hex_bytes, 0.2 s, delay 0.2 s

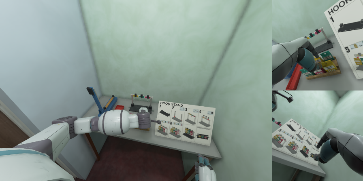R 357 620 228, 35 51 79, 20 -86 47, 15, tips 21 33 153, 23 83 154, 8 54 93. L 62 610 527, -1 97 26, 2 26 -97, 13, tips 21 -34 153, 23 -82 155, 8 -54 93. Base. Head 23 32. Camera 743, 0 53 85, 100 0 0

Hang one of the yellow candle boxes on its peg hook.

800800800800800800DED800800800800800800800800800805823865800800800FFF8027D980080B836802800800800800800800800800
